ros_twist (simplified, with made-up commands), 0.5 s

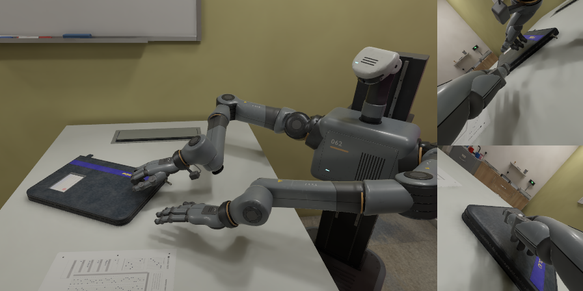R 583 -484 775, 21 -26 -94, 61 -72 33, 0, tips 67 95 79, 27 81 105, 6 79 111, -16 79 106. L 619 -267 759, 13 -30 -95, -33 89 -33, 27, tips 58 -103 74, 33 -140 100, 6 -153 102, -22 -144 97. Camera 1057 141 1349, -71 -53 -47, -61 79 2

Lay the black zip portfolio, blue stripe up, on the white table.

right_twist: {linear: {x: 0.135, y: 0.022, z: 0.000}, angular: {x: 0.03, y: 0.03, z: 0.71}}
right_gripper: {position: 0.000}
right_thumb: {thumb_x: 0.000, thumb_y: 0.000, thumb_z: 0.000}
right_index: {index_x: 0.000, index_y: 0.000, index_z: 0.000}
right_middle: {middle_x: 0.000, middle_y: 0.005, middle_z: 0.000}
right_ring: {ring_x: 0.000, ring_y: 0.000, ring_z: 0.000}
left_twist: {linear: {x: 0.000, y: 0.000, z: 0.000}, angular: {x: 0.00, y: 0.00, z: 0.00}}
left_gripper: {position: 0.026}
left_thumb: {thumb_x: 0.000, thumb_y: 0.000, thumb_z: 0.000}
left_index: {index_x: 0.000, index_y: 0.000, index_z: 0.000}
left_middle: {middle_x: 0.000, middle_y: 0.000, middle_z: 0.000}
left_ring: {ring_x: 0.000, ring_y: 0.000, ring_z: 0.000}
